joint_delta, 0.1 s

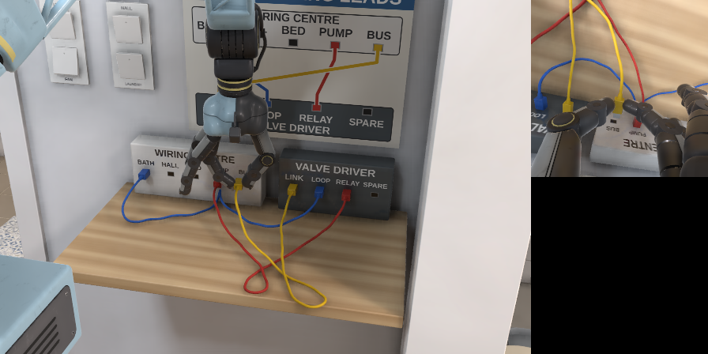R joints 24 50 22 96 -28 34 -89, 785 -92 99, 10 1 -100, -21 98 -1, 11, tips 0 -19 176, 30 95 176, 0 15 178, -30 94 176. Torso joints 575. Camera -243 -392 626, 87 21 -44, 24 -97 1

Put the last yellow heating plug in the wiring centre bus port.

R488530491469494495506489t500510496i500500500m500486494r500500500
